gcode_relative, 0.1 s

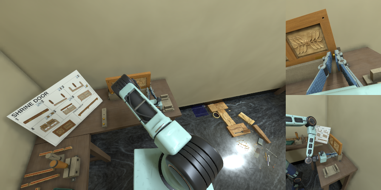R 570 63 87, 98 17 -8, 17 -99 0, 12. Base. Camera -7 133 793, 60 -2 -80, -3 -100 0

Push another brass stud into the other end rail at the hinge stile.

G91 G1 X2.3 Y0.6 Z0.3 A0.0 B0.0 C0.0 S0.0
